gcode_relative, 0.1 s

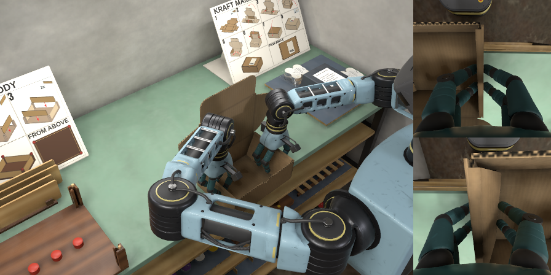R 473 -85 824, 0 0 -100, -1 100 0, 35, tips 19 -17 131, 19 34 131, -19 34 131, -19 -19 131. L 471 139 864, 0 0 -100, -1 100 0, 3, tips 19 7 130, 19 -12 131, -19 -11 131, -19 7 130. Base. Camera -136 660 1808, 57 -46 -69, -63 -78 0

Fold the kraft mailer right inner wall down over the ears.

T1 G91 G1 X0.1 Y-0.8 Z-0.3 A0.0 B0.0 C0.0 S30.6
T1 M100 (thumb) 0.0 1.3 0.0
T1 M100 (ring) 0.0 1.4 0.0
T2 G91 G1 X0.0 Y0.0 Z0.0 A0.0 B0.0 C0.0 S0.0
